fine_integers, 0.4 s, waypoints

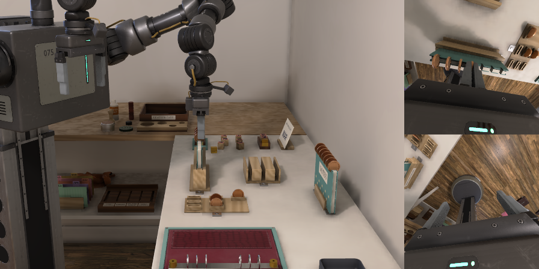R 351 -161 343, 0 0 -100, 0 -100 0, 110. L 449 216 141, 1 0 -100, 52 -86 0, 3. Camera 1223 -1036 570, -50 82 -28, 85 52 0
35126,-16063,34292,-31406,25,-33,11000,44921,21555,14088,30235,8450,114,314

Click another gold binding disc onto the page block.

35266,-16035,34241,-31407,40,-11,11000,44935,21549,13610,30242,8453,76,1581
